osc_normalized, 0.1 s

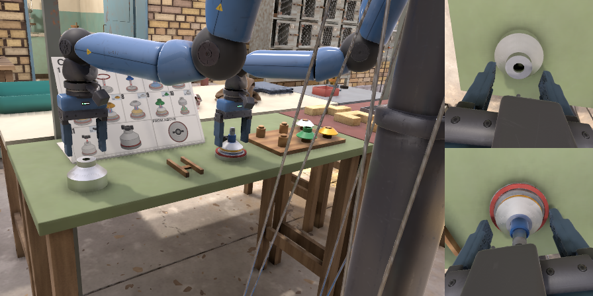R 411 5 54, 0 0 -100, 0 -100 0, 84. L 406 425 93, 0 0 -100, 0 -100 0, 64. Base. Camera -408 623 379, 77 -55 -33, -56 -82 6

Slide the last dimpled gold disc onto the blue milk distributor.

[-0.005, -0.038, 0.125, 0.000, 0.000, 0.000, -0.79, 0.000, 0.000, 0.000, 0.000, 0.000, 0.000, -0.36, 0.000, 0.000, 0.000]
